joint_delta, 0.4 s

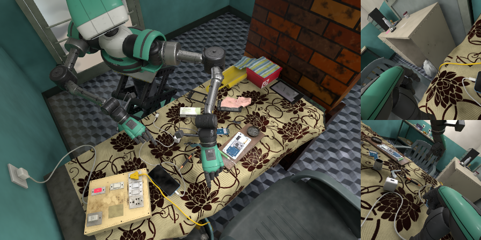R joints 95 -10 -88 75 75 -42 14, 422 332 72, -7 23 -97, 26 94 21, 71, tips 15 -12 123, 15 104 124, 6 44 74, -10 40 66, -21 39 59. L joints 90 101 -74 90 75 -53 30, 488 654 118, 7 2 -100, -82 -57 -7, 54, tips 15 1 125, 15 -94 125, 6 -44 74, -10 -40 66, -21 -39 59. Torso joints 133. Camera 799 755 937, -50 -30 -81, -44 90 -7

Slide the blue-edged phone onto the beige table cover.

R500500500500500500500501t500500500i500503499m500500500r500500500l501499501 L490495494539552542348501t500501500m500500500r500500499l500500500
